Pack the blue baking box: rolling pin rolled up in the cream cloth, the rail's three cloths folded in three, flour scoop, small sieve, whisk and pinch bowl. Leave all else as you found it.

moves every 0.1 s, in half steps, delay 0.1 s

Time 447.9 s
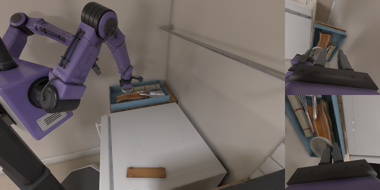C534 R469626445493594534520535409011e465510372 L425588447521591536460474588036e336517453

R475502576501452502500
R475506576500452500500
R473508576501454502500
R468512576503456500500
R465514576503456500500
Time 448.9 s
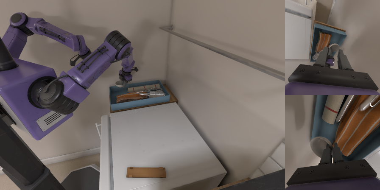C534 R457630475473594523571535439011e472534391 L425588447521591536460474588036e336517453

R483526534503472500500
R485528528502478499500
R487528524500480500500
R491530519500482500500
R492532513500482500500
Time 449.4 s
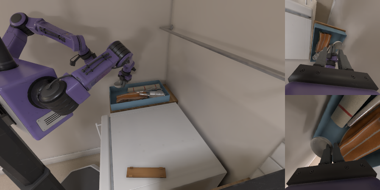C534 R453635482469593517582536455011e469545398 L425588447521591536460474588036e336517453

R496524508
hold
hold
hold
hold
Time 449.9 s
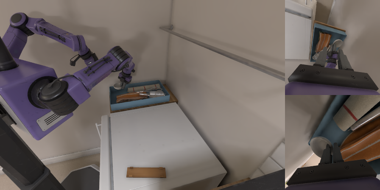C534 R453640484468593515585536461011e468550401 L425588447521591536460474588036e336517453

R496512501
R491526501
R490536503
R490538503
R491538501
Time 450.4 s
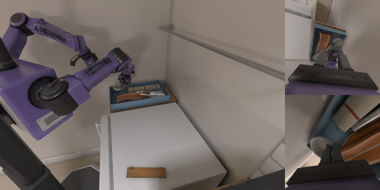C534 R452644484468593515585536461011e467552402 L425588447521591536460475588036e336517453

R493538500
R496536501
R496534501
R498526501
R498520501
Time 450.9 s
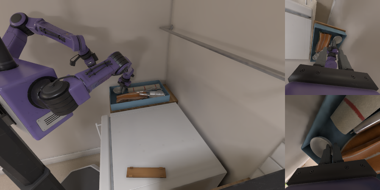C534 R450651484468593515585536461011e466557403 L425588447521591536460475588036e336517453

R500514500
R499510498
hold
hold
R500500500
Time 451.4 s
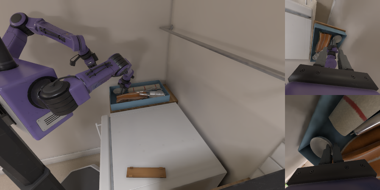C534 R450654484468593515585536461011e466559404 L425588447521591536460475588036e336517453

hold
hold
R500502500
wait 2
R500500500500500500511
R500500500
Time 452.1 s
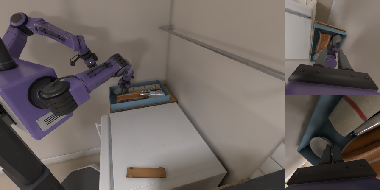C534 R450654484468593515585536461011e466560404 L425588447521591536460475588036e336517453

hold
hold
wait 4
R503488498
R509472496500500500503
R520444491
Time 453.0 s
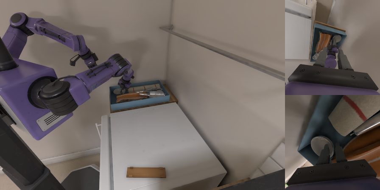C534 R451653484468593515585536461022e466560404 L425588447521591536460475588036e336517453

R528422485500502500508
R542410480502514499500
R554412472501528494508e523410457
R566418461500538493500e522404445
R574424452500542493509e519406440
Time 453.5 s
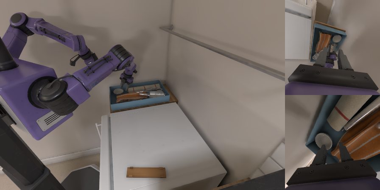C534 R458638481471594518582535454041e470548398 L425588447521591536460475588036e336517453

R578430445500544493500
R582434442501546492507
R580438441500546493500
R578442440497546492508
R578446440497544492500
